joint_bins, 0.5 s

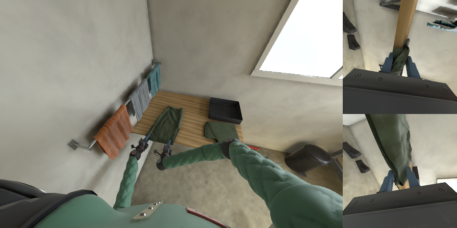R joints 50 6 -121 80 -25 -96 36, 651 109 782, 98 -11 -18, 18 -2 98, 34. L joints -11 2 10 91 93 -22 -3, 681 311 782, 96 -21 -17, 17 -3 99, 33. Torso joints 933. Base. Head 9 46. Camera 140 15 1693, 69 10 -72, 15 -99 0

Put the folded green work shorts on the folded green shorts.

129 129 129 130 128 127 126 19 127 129 127 131 123 129 134 23 128 128 128 128 128 128
